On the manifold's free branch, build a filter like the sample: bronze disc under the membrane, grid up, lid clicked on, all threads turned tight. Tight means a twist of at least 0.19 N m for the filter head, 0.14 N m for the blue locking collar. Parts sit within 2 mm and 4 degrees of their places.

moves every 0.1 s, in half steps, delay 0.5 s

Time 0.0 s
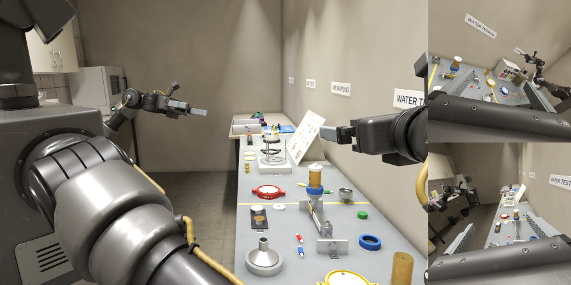C513 R560525374495513599600492506110e527559276 L484529500581510442448466422110e381560524

hold
B500500504
B500500514
B500500528
R499500504 L496500503 B500500542
B500500555
R497498505 L495500503 B500500565
B500500572
R498498502 B500500576
L498500500 B500500579
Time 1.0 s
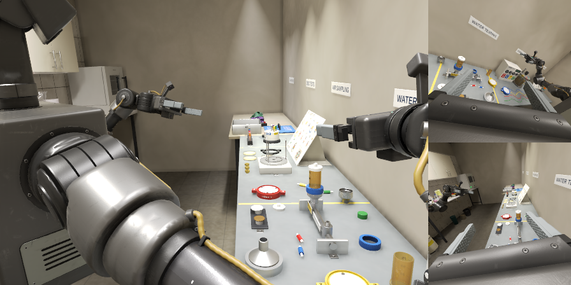C513 R560525381490512599599493511110e530559281 L478529504584510446452466419110e376560523

B500500579
B500500574
B500500569
B500500560
B500500549
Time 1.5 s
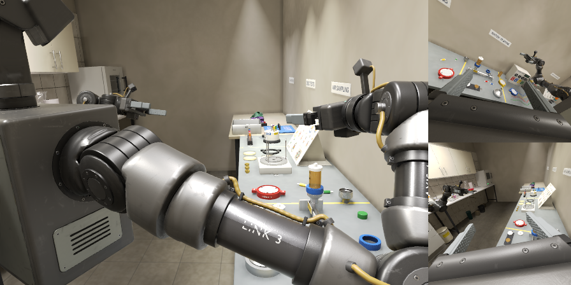C513 R553525421466513593593493535110e548559313 L443529518594510468473466410110e342560513

R502500498 L504500499 B500500536
B500500522
R503500495 L506498499 B501500509
R503500495 B508500503
B518500506
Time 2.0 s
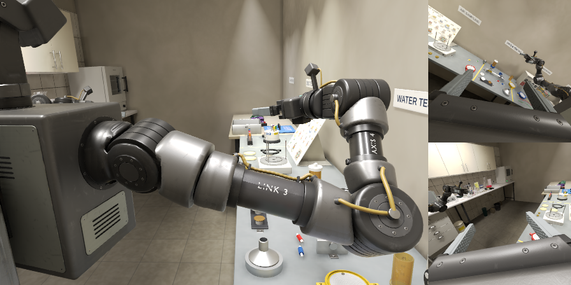C513 R537525456444513582582493557110e559559352 L406529524599510492496466406110e308560492

B531500511
B542501516
L500506510 B551501519
B559501522
B564501522
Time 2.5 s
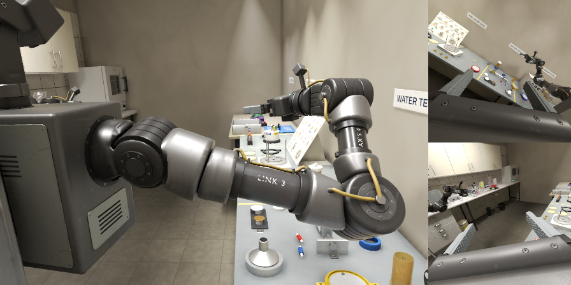C513 R532525464440512579579492561110e560559364 L398528525599510498501467406110e300560486

R500502502 L500500500 B568502525
B570502527
B568502525
B566501523
R500498498 B560501521
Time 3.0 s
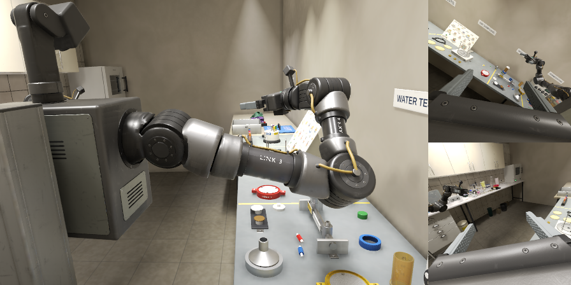C513 R532525497435513575575492566110e565559395 L394529549599510504507466406110e299560502

B554501519
B544501517
R499498496 L500500498 B533501512
B522500508
hold
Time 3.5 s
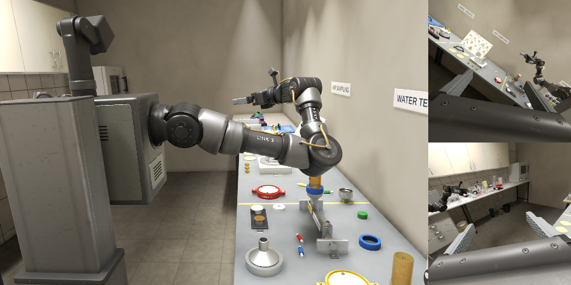C513 R528526543428513569568493573110e570559443 L386529582599510513516466407110e295560526

B503500497
B502500492
L500498498 B504500484
B506500477
B508500469
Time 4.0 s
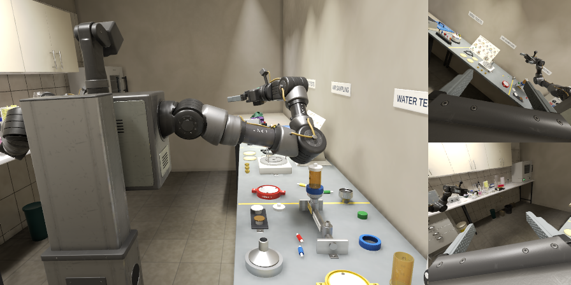C513 R524525566425513565565493576110e571559473 L380529599598510518520466408110e291560540

R504500499 L504500499 B510500462
B512500455
L504498499 B513500450
B515499444
R500502500 B516499438
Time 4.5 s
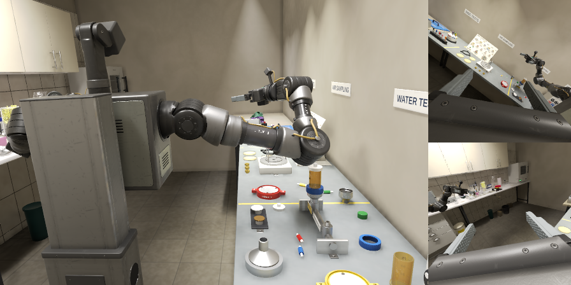C513 R529525562428513569568492573110e572559469 L388529602599510513516466407110e295560547

L502500500 B518499434
R502500498 B519499430
B521499424
B521499419
L502500500 B522498417
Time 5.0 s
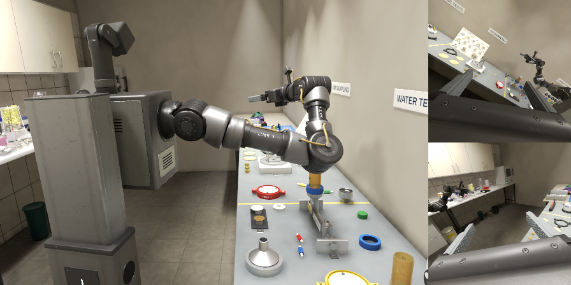C513 R548525546442513580580492559110e573559449 L416529611599510495499466406110e314560572

R502500498 B523498414
B523498413
B523498412
R498500498 B524498410
B524498411
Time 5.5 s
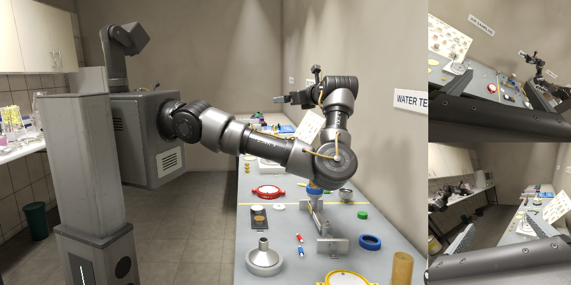C513 R570525518465513593593493536110e569559418 L460529615595510469474466409110e349560603

B524498412
B524498412
B524498412
B522498415
B522498418
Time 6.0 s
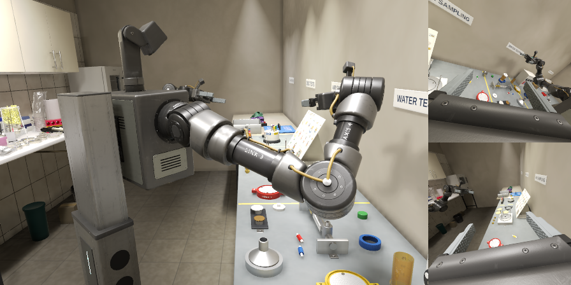C513 R586525478495513599600492506110e554559384 L511529605580510441447466422110e402560628

B521498422
B521498425
B519498430
R500500502 B517498435
B516499440
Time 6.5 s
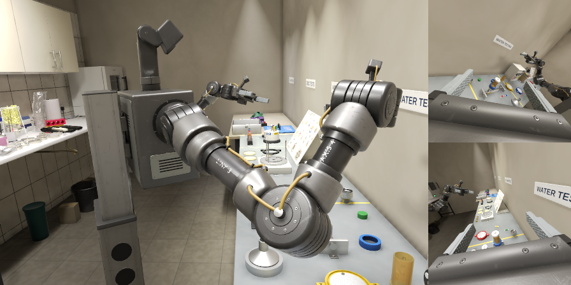C513 R588525435526513596596493475110e528559356 L556529579558510419426466442110e460560635

B515499445
L498500502 B513499451
B511499457
B510499463
R498498502 B508499470
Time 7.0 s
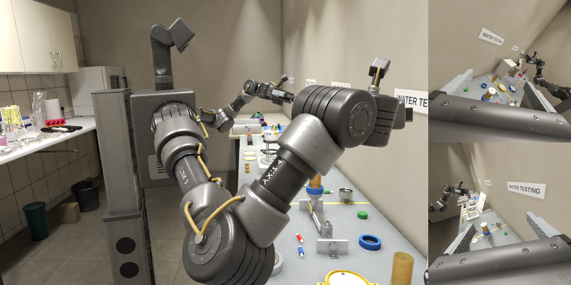C513 R580526401550513586587493451110e501559339 L586529548536510407413466463110e509560626

B506499477
L498500502 B504499484
R501498504 L497498505 B503499491
hold
R500500502
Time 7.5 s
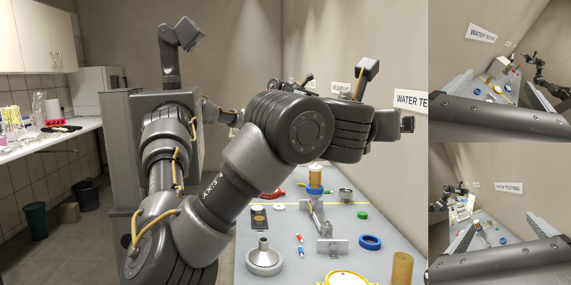C513 R571525382563513577578493438110e482559333 L600529526521510403409466477110e538560614

R500500500
L500500500
hold
hold
hold
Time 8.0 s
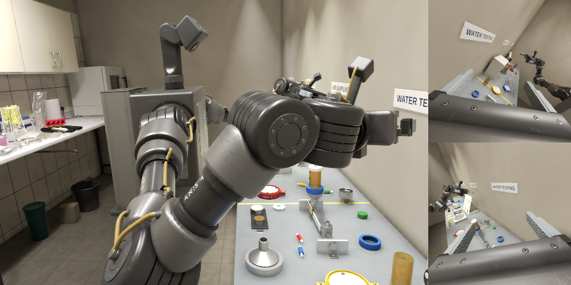C513 R569525377566513574575493435110e476559331 L603529521517510402408466481110e546560610

L504514499503498514464 B500500500
L508528498506496529500
L512538498508494539500
L512536498508494541500
L512536498508492541500
L510536498508492541500
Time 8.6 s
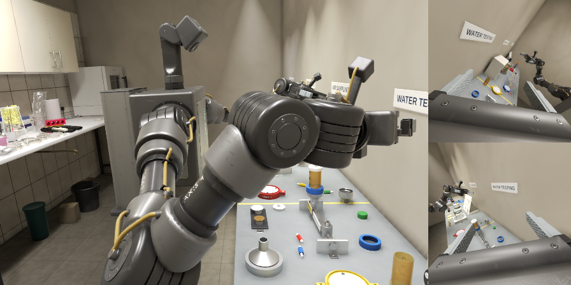C513 R569525377566513574575493435110e476559331 L603529521517510402408466481110e546560610

L510534500508490541500
L508534498508490541500
L508534498508488539500e507480503
L508532498508488539500e502472510
L510532500508486539500e502468512
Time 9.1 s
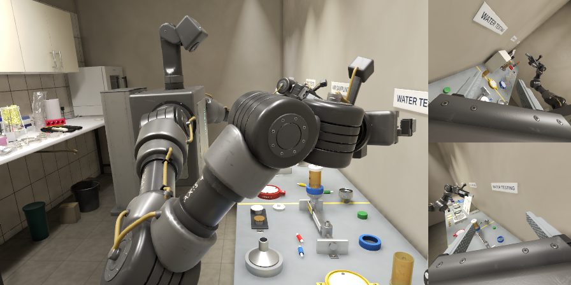C513 R569525377566513574575493435110e476559331 L605537520517520403422443475074e548558609

L508530500508486539500e507474503
L508530500510486539500e508476498
L508530500510484539500e508476498
L508530498510484539500e509480494
L508528498510482537500e509480494
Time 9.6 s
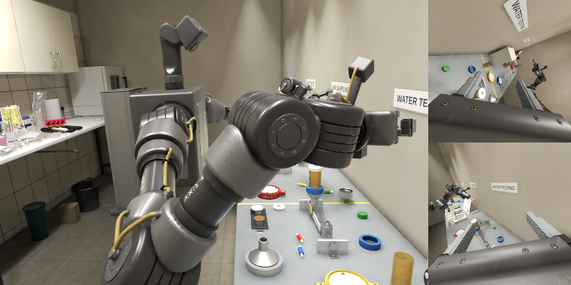C513 R569525377566513574575493435110e476559331 L607545520516532407447423465074e549555608

L508528498510482537500e507478494
L508528500510480537500e507478494
L508530500510480537500e511478492
L508528500510478537500e509474494
L508530500509478535500e507474496
